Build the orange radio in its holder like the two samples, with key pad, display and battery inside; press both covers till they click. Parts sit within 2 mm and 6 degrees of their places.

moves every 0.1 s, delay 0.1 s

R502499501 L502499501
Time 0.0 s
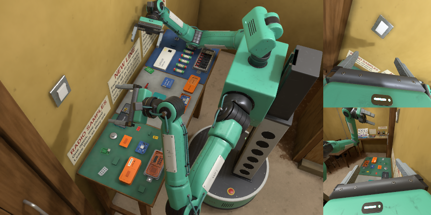C555 R481724496477518404403487521110e553784570 L460696391412533534518458589110e520751317

B495502500
B484506500
B469512500
L506497496 B457517501
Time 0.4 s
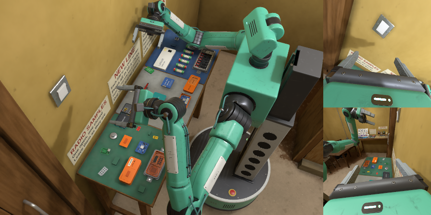C555 R486725492477518404403487521110e558784565 L464697387412533533518458589110e525751312

B451519501
B450519501
B456517501
B467513501
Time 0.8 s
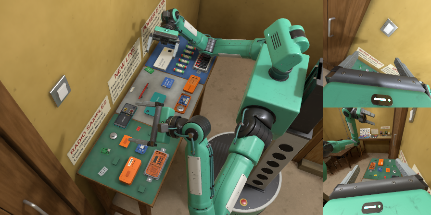C555 R503724474477518404403487521110e574784549 L481696369412532533518457589110e542751296

B482507500
R498501503
hold
hold
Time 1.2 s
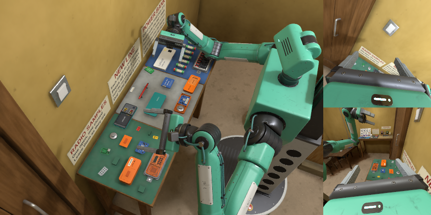C555 R505725472477518404403487521110e577784546 L484696367412533533518458589110e545750292

hold
hold
hold
hold
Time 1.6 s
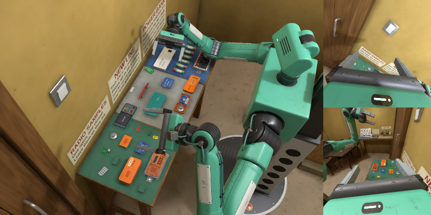C555 R506724471477518404403487521110e577784546 L484696366412533533518457589110e545751292

hold
hold
hold
L500502501500499496481
L498506502500497490463
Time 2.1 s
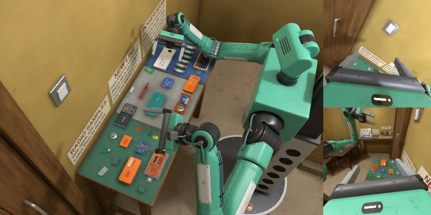C555 R506724471477518404403487521110e577784546 L484696366412533533517457589110e546749291

L493514502502494482500
L489523502506490476472e543422482
L484532502508484471500e543407492
L479540504509479468500e525405511
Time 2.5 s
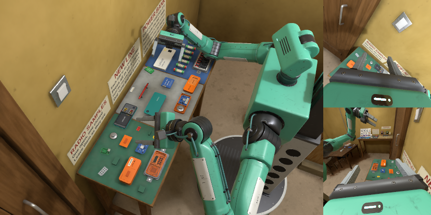C555 R506724471477518404403487521110e577784546 L479705367422557526493451587054e562719285

L476544506510474469500
L474547506509470473500
L474548506509469478500
L475548505509468484500
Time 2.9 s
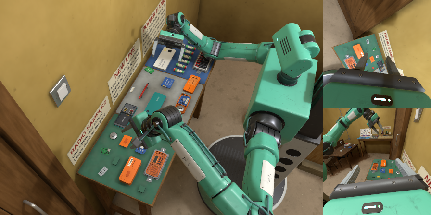C555 R506724472477518404403487521110e577784546 L468724369446584508440455566054e558690297

L476547504510468490500
L476547505512468495500
L475547505513468499500
L475547505514468501500
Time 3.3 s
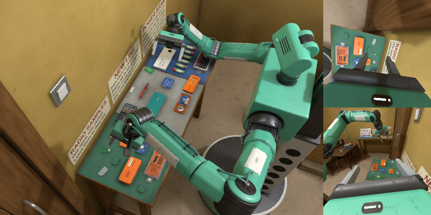C555 R506724472477518404403487521110e577784546 L457745370457590499412458522054e547684308

L475547505516468502500
L475547504517468502500
L475547504516468499500
L475547505516468494500
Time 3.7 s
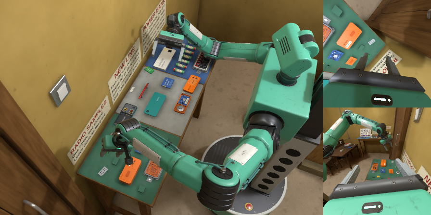C555 R506724472477518404403487521110e577784546 L446766372457590499414459469054e535687317

L475546504514469486500
L477544503510471478500
L483537503506477476500
L491526504503485478500
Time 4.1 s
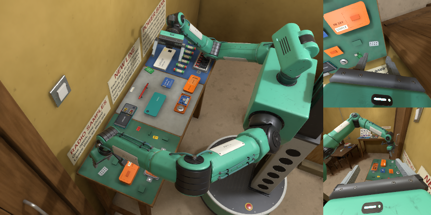C555 R506724472477518404403487521110e577784546 L435786374482598499432487428054e517697331

L497515502501493485500
L501507501500498493500
hold
L502499500
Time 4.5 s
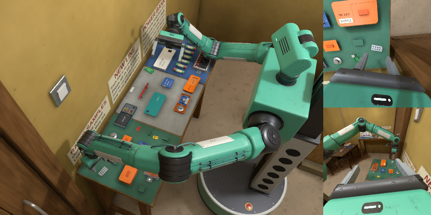C555 R506724472477518404403487521110e577784546 L433792374501600500438500422054e512703338

hold
hold
hold
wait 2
L502497501
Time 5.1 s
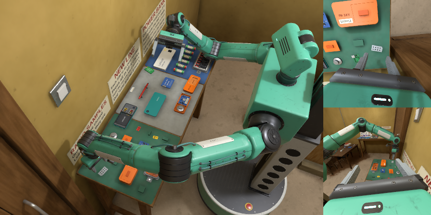C555 R506724472477518404403487521110e577784546 L433792374500600500438500422054e512703338

L503497501
hold
hold
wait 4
L502503500
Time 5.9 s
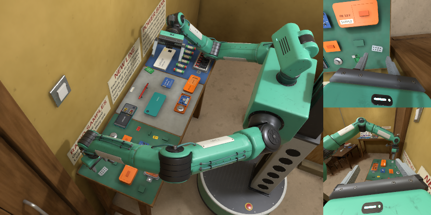C555 R506724472477518404403487521110e577784546 L433792374500600500438500422054e512702337

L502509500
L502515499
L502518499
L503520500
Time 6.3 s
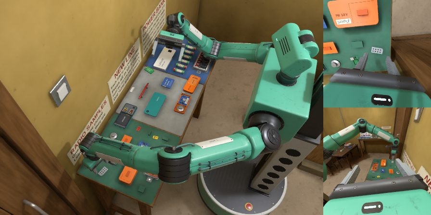C555 R506724472477518404403487521110e577784546 L434798374500600500438500422054e511705338

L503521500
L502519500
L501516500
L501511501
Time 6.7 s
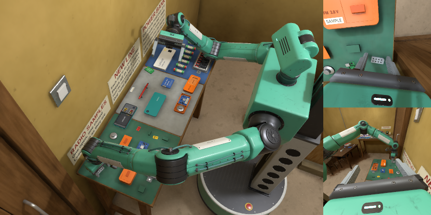C555 R506724472477518404403487521110e577784546 L434807374500600500438500422054e509709338

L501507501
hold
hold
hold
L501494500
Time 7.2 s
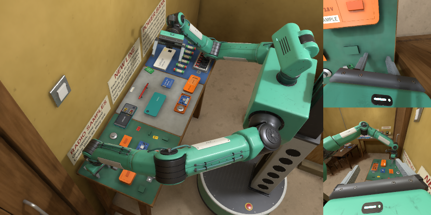C555 R506724472477518404403487521110e577784546 L434809374500600500438500422054e509710339

L501487500500500501500
L499478502501500504500e505488498
L495471503502499509500e508483495
L486470507504499514500
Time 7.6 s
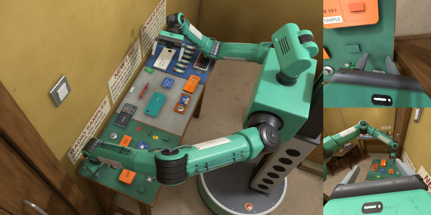C555 R506724472477518404403487521110e577784546 L433803374496600501438498422054e511705336

L476474511507500517500
L468485514510501516500
L466496515512501512500
L474505511511501507500
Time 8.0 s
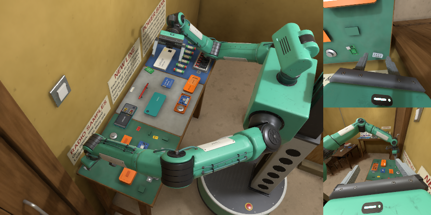C555 R506724472477518404403487521110e577784546 L422794379474596513439494421054e512706334

L485509507509501503500
L494508503
L500505502502500500500
L501502502
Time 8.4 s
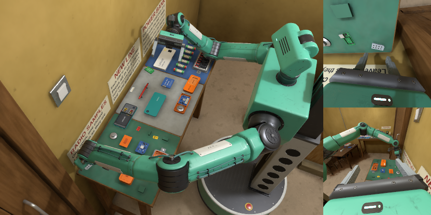C555 R506724471477518404403487521110e577784546 L415798382471593523438500421054e511712333

hold
L502499500
L502498500
hold
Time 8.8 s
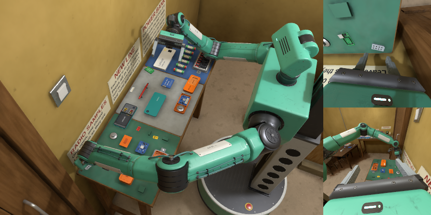C555 R506724472477518404403487521110e577784546 L415799382471593523438500421054e510712333

hold
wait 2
L501502501500501500500
L501507501500502500500
L500511502500502500500e495502511
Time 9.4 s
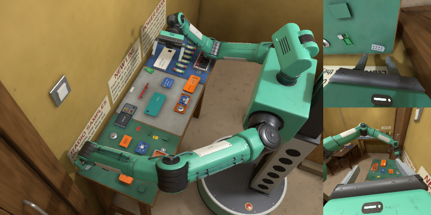C555 R506724472477518404403487521110e577784546 L415801382471593524437500422054e510714334

L500513502500503501500e493498516
L501512502e492497518
L501512501e493499516
L501508500e494500513
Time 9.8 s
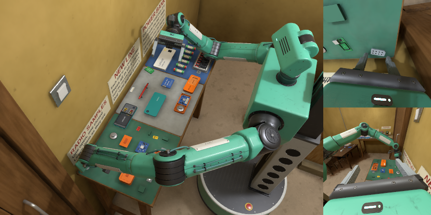C555 R506724472477518404403487521110e577784546 L415807383471593525435500424054e508712340

L501505500e496501510
L502502500
hold
hold
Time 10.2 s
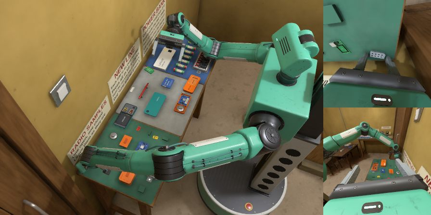C555 R506724472477518404403487521110e577784546 L415808382471593525435500424054e507711341

L502499501
L502498501
L502497501
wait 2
L501498500500500500486
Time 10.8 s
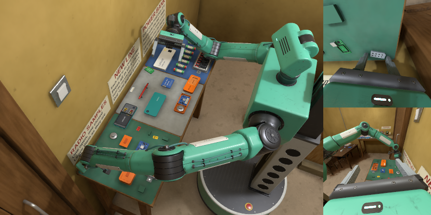C555 R506724472477518404403487521110e577784546 L415808383471593525435500424054e507711341

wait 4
L501499501500500500497
L501499501500500500497
L502499500500500500497
L502499500500500500497
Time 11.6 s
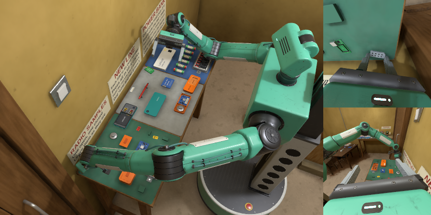C555 R506724472477518404403487521110e577784546 L415808383472593525435500424043e507711341

L502499500500500500497
L501499501500500500497
L501496501500500500497
L501490500500500500497
L503482500498501502497
L505474500494502504497e506484499
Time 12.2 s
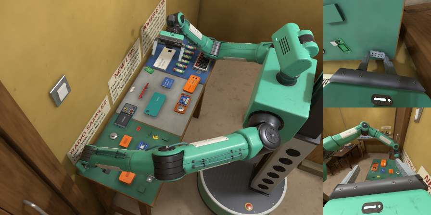C555 R505724472477518404403487521110e577784546 L414805382471593524435500424043e508708341

L511469502489506507497
L520469502482514511497e514461505
L530473502477522513500e518463499
L538481501476527512500e519476487
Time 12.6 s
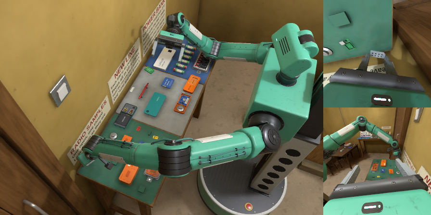C555 R506724472477518404403487521110e577784546 L421793383462592511426476437043e515693340

L541490501478531509500e517491476
L541495502480533504500e514496477
L541498502481534500500e513494484
L541499502482534499500e513492489
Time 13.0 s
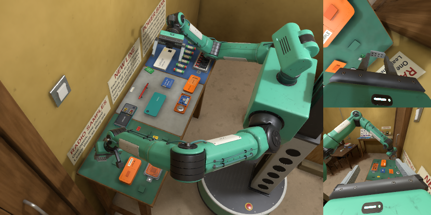C555 R506724471477518404403487521110e577784546 L438790383454589502412455488043e523688330

L542499502483534498500e513491490
L542499502483534498500
L542499502483535498500
L541499502484535498500
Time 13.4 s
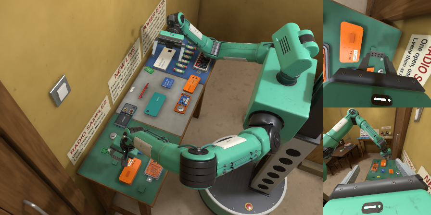C555 R506724472477518404403487521110e577784546 L456790384457590502419460544043e530684325

L541499502485535497500
L541499502485534495500
L542499502485535490500
L542499503486536484500
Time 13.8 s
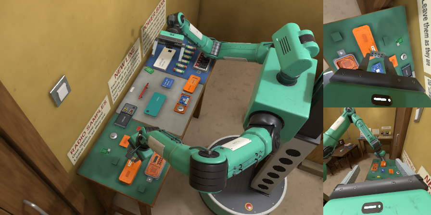C555 R506724471477518404403487521110e577784546 L473790384464593502453479586043e535680323

L542501503487536478500
L541501502489537473500
L540505502491536469500
L538511502494534468500
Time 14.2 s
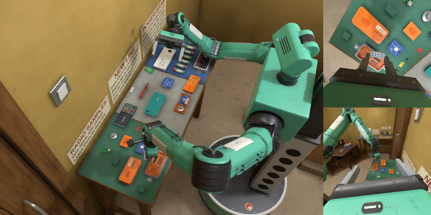C555 R506724472477518404403487521110e577784546 L491790385497600496504504600043e532683323

L530515502496527471500
L520517502498517477500
L512515501499508486500
L505512500500503494500
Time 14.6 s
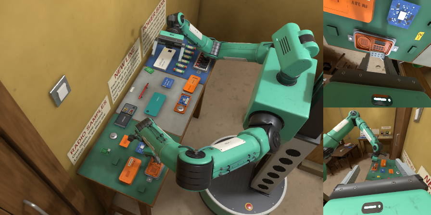C555 R505724472477518404403487521110e577784546 L501797386532594486538501592043e522691329

L502507500
L501502500500500500497
L501499501499500500497
L501499501499500501497
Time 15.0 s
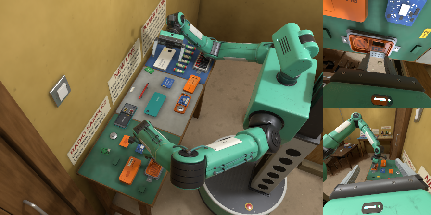C555 R506724471477518404403487521110e577784546 L502800385535593485540500592043e521693330

L501499500500500501497
L501499500500500500497
hold
L501499500500500500497
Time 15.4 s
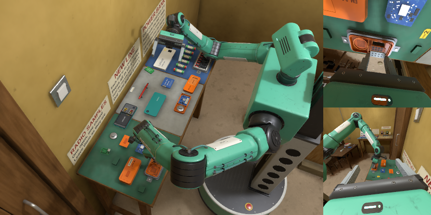C555 R506724472477518404403487521110e577784546 L502800385535593485540500592043e521693330

L501498500500500500497
hold
hold
L501499501500500501497
L501499501500500500497
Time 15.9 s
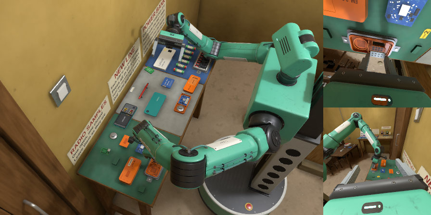C555 R506724472477518404403487521110e577784546 L502800385534593485540500592043e521693330

L502499500500500500497
hold
hold
hold
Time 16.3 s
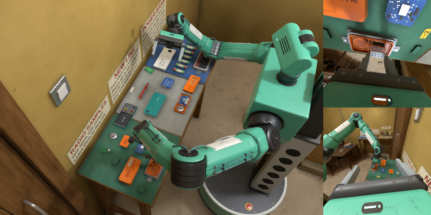C555 R506724472477518404403487521110e577784546 L502800385535593485540500592043e521693330

L501499501500500500497
L501499501500500500497
L501499500500500500497
L501499500500500500497
hold
L501498500500500500497
L501498500500500500497
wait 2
L502499501500500501497
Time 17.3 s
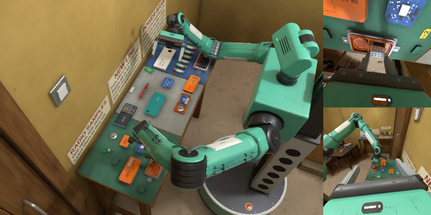C555 R506724472477518404403487521110e577784546 L502800385535593485540500592043e521693329

L502499501500500501497
L501499500500500500497
hold
L501500500
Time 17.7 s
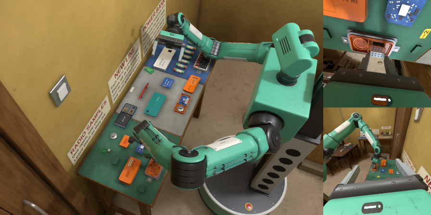C555 R506724472477518404403487521110e577784546 L502800385535593485540500592043e521693329

L502502501498500501497
L502506501497500501497e494497513
L502507501497500500497
L502507501498500500497
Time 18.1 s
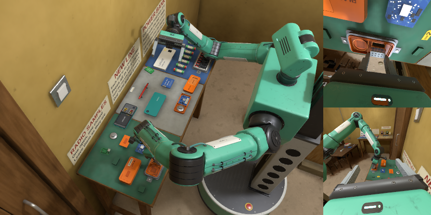C555 R506724472477518404403487521110e577784546 L502803386534592482540503592043e519692333

L502505500
L502502500
L501501500
L501501500500500501497
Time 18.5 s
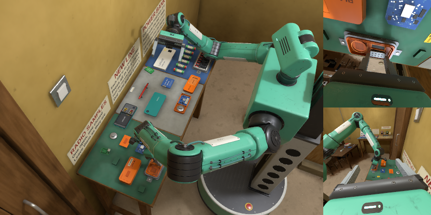C555 R506724472477518404403487521110e577784546 L502804385534592482540504592043e518693334

L501502500499500501497
L501502500499500500497
L501502501500500500497
hold
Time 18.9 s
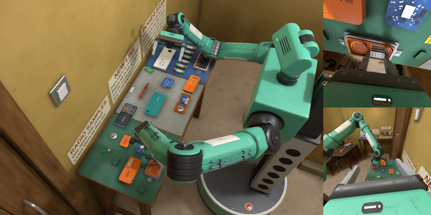C555 R506724472477518404403487521110e577784546 L502805385534592481540504592043e518693334

hold
L502500500500500500510
L502499500500500500503
hold
hold
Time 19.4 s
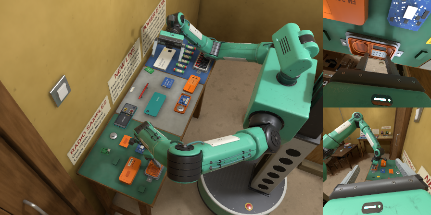C555 R505724471477518404403487521110e577784546 L502805385534592481540504592046e518693334

hold
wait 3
L501499501
L501497500
L501492500
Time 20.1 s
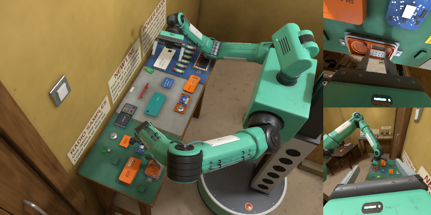C555 R506724472477518404403487521110e577784546 L502805385534592481540504592046e518693334

L501486500
L501479500e506498491
L502475500e507502486
L501477501e506501489
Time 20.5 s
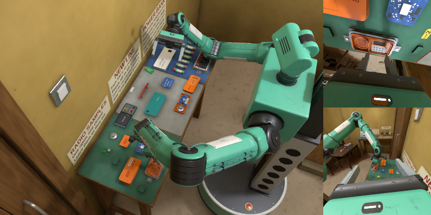C555 R506724472477518404403487521110e577784546 L502797385534592481540504592046e522692329

L501482501
L501488501
L502492501
L502496501
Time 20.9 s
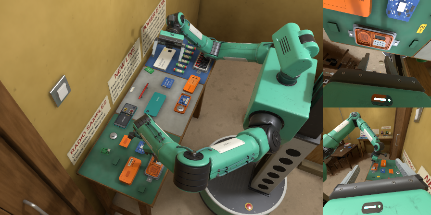C555 R506724472477518404403487521110e577784546 L502791385534592481540504592046e524691327

hold
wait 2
L501499501
L501500501
hold
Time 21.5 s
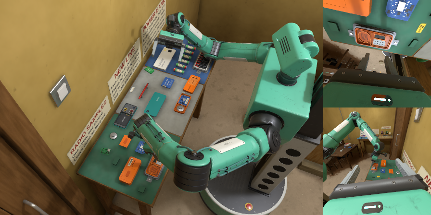C555 R506724472477518404403487521110e577784546 L502791385534592481540504592046e524691327

hold
hold
B500503500
B500512500
B500525500
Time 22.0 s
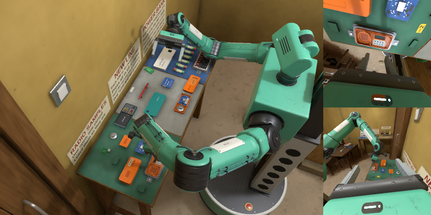C555 R505724471477518404403487521110e576784544 L502791385534592481540504592046e523691325

B500539501
B500549501
B500557501
B500561501
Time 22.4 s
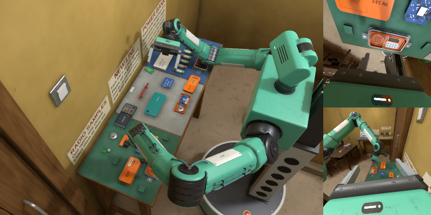C555 R498724454477518404403487521110e568784525 L495791368534592481540504592046e515691307

B500563501
B500561501
B500557501
B500549501
